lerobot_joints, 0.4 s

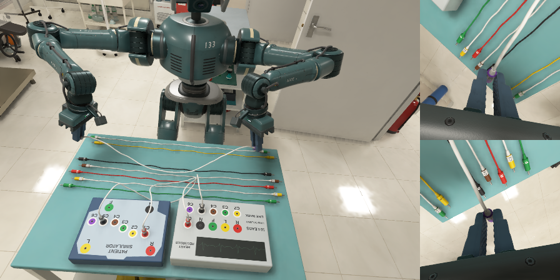R joints 111 59 -109 107 86 -98 -29, 448 -344 144, 4 -31 -95, 96 -24 12, 11. L joints 113 48 -105 110 91 -94 -1, 457 239 171, 17 22 -96, -85 -45 -25, 11. Torso joints 372. Base. Camera 981 55 708, -71 4 -71, -3 100 9
{"right_j1.pos": 111.4, "right_j2.pos": 58.6, "right_j3.pos": -108.7, "right_j4.pos": 107.1, "right_j5.pos": 86.2, "right_j6.pos": -97.7, "right_j7.pos": -28.8, "right_grip.pos": 10, "left_j1.pos": 113.1, "left_j2.pos": 47.5, "left_j3.pos": -104.7, "left_j4.pos": 110.5, "left_j5.pos": 90.5, "left_j6.pos": -93.7, "left_j7.pos": -0.6, "left_grip.pos": 10, "t1.pos": 372.4, "forward.pos": 0.0, "left.pos": 0.0, "turn_left.pos": 0.0}

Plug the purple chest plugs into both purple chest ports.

{"right_j1.pos": 107.9, "right_j2.pos": 57.9, "right_j3.pos": -102.4, "right_j4.pos": 93.3, "right_j5.pos": 95.3, "right_j6.pos": -83.1, "right_j7.pos": -29.8, "right_grip.pos": 0, "left_j1.pos": 109.1, "left_j2.pos": 45.0, "left_j3.pos": -98.5, "left_j4.pos": 106.3, "left_j5.pos": 84.3, "left_j6.pos": -76.5, "left_j7.pos": 20.6, "left_grip.pos": 0, "t1.pos": 372.9, "forward.pos": 0.2, "left.pos": 0.0, "turn_left.pos": 0.0}
